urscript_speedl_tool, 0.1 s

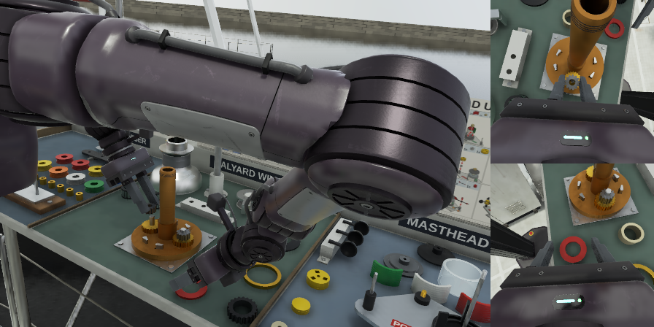R -61 463 596, -56 71 42, 60 0 80, 75. L -184 422 776, 52 83 -22, -38 0 -92, 28. Base. Camera 501, 3 37 93, 100 -8 0

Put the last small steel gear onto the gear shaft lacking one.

speedl(in_tool([0.000, 0.000, 0.000, 0.00, 0.00, 0.00]), a=5) # right
rq_move(82) # right
speedl(in_tool([0.003, -0.003, -0.001, 0.00, 0.00, 0.00]), a=5) # left
rq_move(215) # left
set_base([0.000, 0.000, 0.00])
